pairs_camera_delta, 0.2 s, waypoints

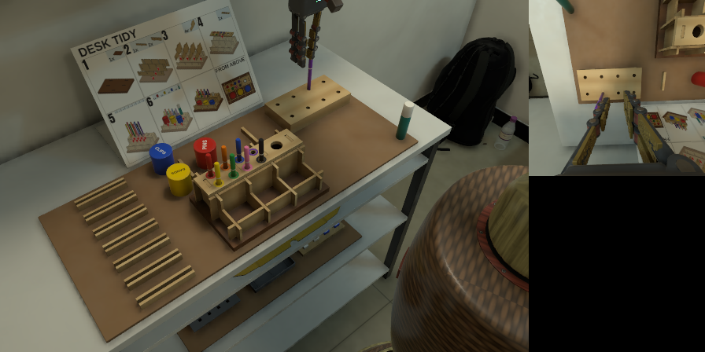R 99 -301 1137, -2 66 75, -79 45 -42, 28. Base. Camera 1604, -1 -68 -74

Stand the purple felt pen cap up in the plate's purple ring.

position x=+14 y=-26 z=+31 rotation rx=+0.9 ry=+0.2 rz=+0.5 | base forward=+0 left=+0 turn_left=+0.0
